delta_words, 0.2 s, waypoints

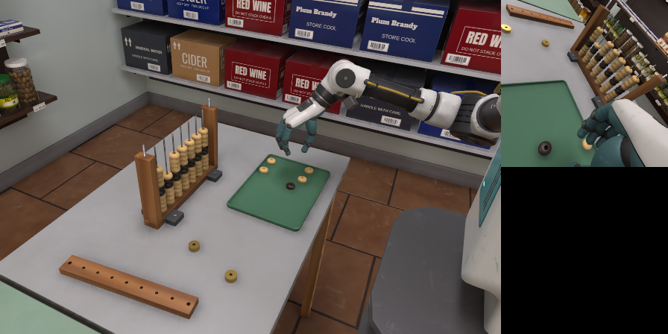R 146 535 874, 0 100 0, -98 0 -20, 31, tips 15 24 125, 21 70 126, 4 70 125, -13 70 121, -28 72 110. Base. Camera 650, 3 57 82, 100 -4 0

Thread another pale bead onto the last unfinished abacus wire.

R right 31 down 67 away 4 ccw 3t500499500i500500500m500500500l500500500 B500500500
